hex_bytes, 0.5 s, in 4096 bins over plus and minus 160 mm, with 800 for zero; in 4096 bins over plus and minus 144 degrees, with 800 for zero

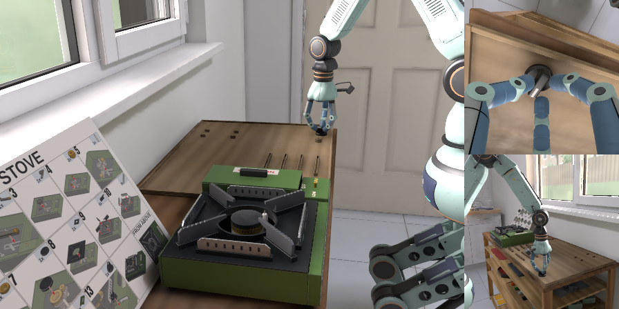R 273 460 1391, 0 100 0, -40 0 -92, 20, tips 0 -18 146, 16 9 146, -16 9 146. Base. Camera 497, -1 37 93, 100 3 0

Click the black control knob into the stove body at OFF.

7FF7FF821800800800E2B8007E48017D47E98028047FE804800800800
